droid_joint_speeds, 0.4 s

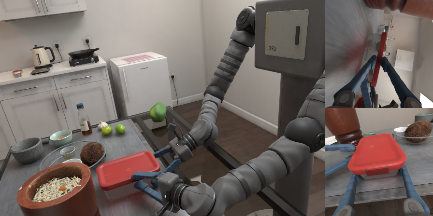R joints 28 11 -57 83 -16 -68 -87, 668 -33 23, 93 -2 -37, -2 -100 0, 121. L joints 38 4 -4 42 -109 73 -28, 725 45 64, 45 -88 -13, 6 -12 99, 15. Camera 831 674 546, -30 -88 -37, -92 37 -13

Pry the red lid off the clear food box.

[0.00, 0.00, -0.01, -0.02, -0.02, 0.02, 0.01, 0.00, -0.02, 0.01, -0.01, 0.08, -0.01, -0.01, 0.07, 0.93]
